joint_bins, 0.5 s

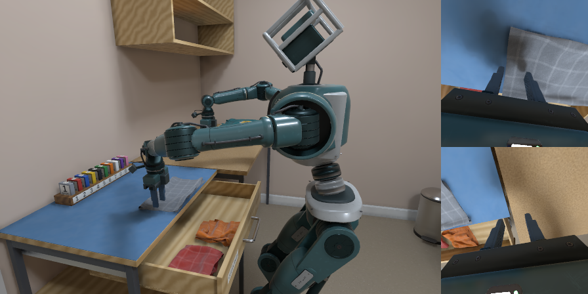R joints 105 56 -112 85 99 -81 -153, 509 -360 948, 0 0 -100, -1 -100 0, 43. L joints 86 24 -104 72 93 -72 -132, 546 129 835, 0 -5 -100, 0 -100 5, 42. Torso joints 380. Base. Camera 56 956 1303, 27 -92 -27, -96 -28 -2

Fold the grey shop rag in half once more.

128 128 128 128 128 128 128 99 127 125 121 125 131 134 127 98 128 128 128 128
